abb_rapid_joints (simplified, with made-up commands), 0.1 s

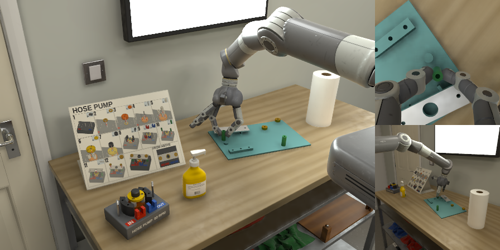R joints -16 77 -35 53 24 87 -88, 731 65 876, -19 21 -96, 74 67 0, 10, tips 0 -18 175, 30 120 161, 0 16 177, -30 119 162. Torso joints 877. Base. Camera -308 716 1535, 80 -38 -46, -44 -90 -1
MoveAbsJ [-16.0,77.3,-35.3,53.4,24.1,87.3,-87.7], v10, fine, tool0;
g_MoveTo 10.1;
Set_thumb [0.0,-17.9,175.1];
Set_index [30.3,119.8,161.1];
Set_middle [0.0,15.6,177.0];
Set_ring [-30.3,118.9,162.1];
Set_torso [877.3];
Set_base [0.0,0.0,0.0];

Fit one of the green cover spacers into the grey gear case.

MoveAbsJ [-16.9,76.6,-37.1,54.2,24.9,88.7,-88.7], v80, fine, tool0;
g_MoveTo 0.0;
Set_thumb [0.0,-8.1,171.1];
Set_index [30.3,111.8,167.1];
Set_middle [0.0,-0.4,171.0];
Set_ring [-30.3,110.9,168.1];
